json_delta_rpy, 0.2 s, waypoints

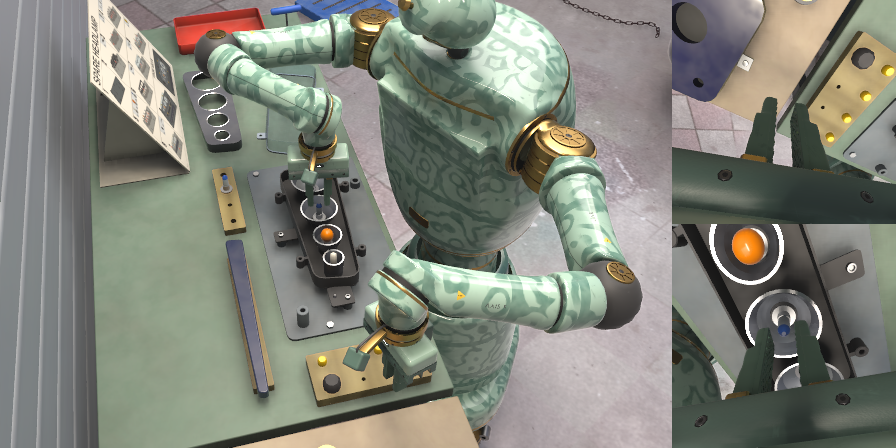R 357 -84 99, -1 -1 -100, 83 -56 0, 21. L 541 339 173, 0 0 -100, -14 -99 0, 15. Base. Camera 967 732 1083, -43 -54 -72, -78 62 0

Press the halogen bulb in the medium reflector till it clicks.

{"right": {"position": {"x": -0.1, "y": -0.4, "z": -0.3}, "grip": 0.00}, "base": {"forward": -0.1, "left": 0.0, "turn_left": 0.0}}
